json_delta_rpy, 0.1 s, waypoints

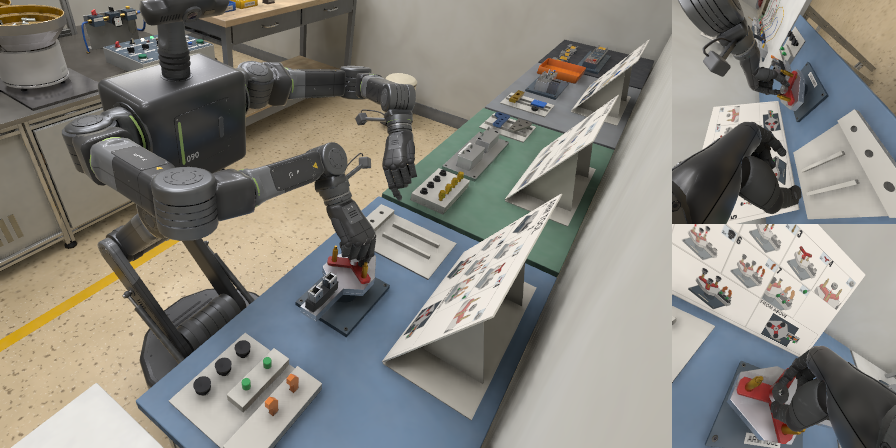R 512 28 954, -1 1 -100, 97 -23 -1, 12, tips 14 28 124, 16 65 125, 7 45 63, -10 42 56, -22 42 51. L 489 263 1005, 41 11 -91, -26 97 0, 29, tips 15 -16 125, 15 -77 125, 7 -43 74, -10 -40 66, -22 -39 59. Base. Camera 847 -593 1613, -42 66 -63, 81 58 7

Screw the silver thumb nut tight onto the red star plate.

{"right": {"position": {"x": -0.1, "y": 1.2, "z": 0.7}, "rotation": {"roll": -0.2, "pitch": -0.4, "yaw": -52.7}, "grip": 0.00, "thumb": {"thumb_x": 3.3, "thumb_y": 16.0, "thumb_z": -4.2}, "index": {"index_x": 1.6, "index_y": -16.3, "index_z": -4.8}, "middle": {"middle_x": 0.0, "middle_y": 0.0, "middle_z": -0.1}, "ring": {"ring_x": -1.0, "ring_y": 0.9, "ring_z": -0.9}, "little": {"little_x": 0.2, "little_y": -0.1, "little_z": -0.4}}, "left": {"position": {"x": 0.6, "y": 0.2, "z": -0.4}, "rotation": {"roll": 0.1, "pitch": 0.3, "yaw": -0.7}, "thumb": {"thumb_x": 0.1, "thumb_y": 0.2, "thumb_z": 0.0}, "index": {"index_x": 0.1, "index_y": -0.1, "index_z": -0.7}, "middle": {"middle_x": 0.0, "middle_y": -0.6, "middle_z": 0.2}, "ring": {"ring_x": -0.1, "ring_y": 0.6, "ring_z": -0.3}, "little": {"little_x": 0.3, "little_y": -0.2, "little_z": -0.5}}, "base": {"forward": 0.1, "left": 0.4, "turn_left": 0.0}}
